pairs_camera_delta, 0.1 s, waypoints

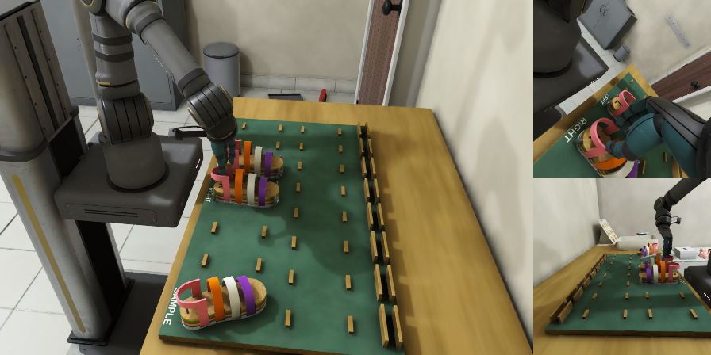R -90 -29 930, 3 82 56, 12 -56 82, 29, tips 12 19 104, 18 60 105, 3 60 105. Base. Camera 650, 1 -79 -61

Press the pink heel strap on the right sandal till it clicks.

position x=+0 y=+5 z=+4 rotation rx=+0.3 ry=-0.2 rz=-0.1 grip=+1 thumb thumb_x=+0 thumb_y=-1 thumb_z=+0 index index_x=+0 index_y=+1 index_z=+0 middle middle_x=+0 middle_y=+0 middle_z=+0 | base forward=+0 left=+0 turn_left=+0.0
